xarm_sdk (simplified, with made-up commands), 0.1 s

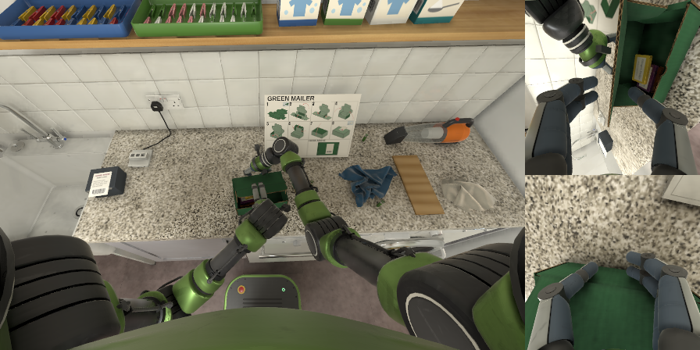R 593 29 63, 21 21 -95, 36 -93 -13, 40, tips 0 -29 145, 12 27 146, -12 27 146. L 420 14 204, 83 16 -53, -52 -10 -85, 42, tips 0 31 145, 12 -28 147, -12 -28 147. Base. Head 0 60. Camera 101 0 895, 50 0 -87, 0 -100 0
right.set_servo_cartesian([593.1, 28.6, 62.5, -172.5, -15.6, 19.0])
right.set_gripper_position(266)
right.move_thumb(0.0, -29.5, 145.0)
right.move_index(11.5, 27.2, 146.2)
right.move_middle(-11.5, 27.1, 146.1)
left.set_servo_cartesian([420.4, 14.4, 204.3, -122.2, 0.1, -79.4])
left.set_gripper_position(286)
left.move_thumb(0.0, 31.3, 145.4)
left.move_index(11.5, -28.5, 146.5)
left.move_middle(-11.5, -27.8, 146.6)
base.move(0.0, 0.0, 0.0)
head.move(-0.1, 59.9)

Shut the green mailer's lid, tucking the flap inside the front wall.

right.set_servo_cartesian([592.9, 28.5, 62.6, -172.5, -15.6, 19.0])
right.set_gripper_position(262)
right.move_thumb(0.0, -28.4, 146.0)
right.move_index(11.5, 27.1, 146.1)
right.move_middle(-11.5, 28.0, 145.9)
left.set_servo_cartesian([422.6, 15.2, 203.1, -122.2, 0.0, -79.4])
left.set_gripper_position(227)
left.move_thumb(0.0, 26.3, 145.4)
left.move_index(11.5, -23.5, 146.5)
left.move_middle(-11.5, -22.8, 146.6)
base.move(0.0, -0.1, 0.0)
